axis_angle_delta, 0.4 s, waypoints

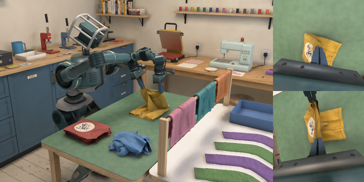R 427 88 943, 38 14 -92, 3 -99 -13, 3. L 569 84 940, 4 14 -99, 1 -99 -14, 2. Base. Camera 1349 -1421 1534, -51 79 -33, 84 54 0

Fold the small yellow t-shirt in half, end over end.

right position: 0.0 0.1 0.0; gripper: 0.0
left position: 0.0 0.0 0.0; gripper: 0.0
base: 0.1 -4.1 0.0
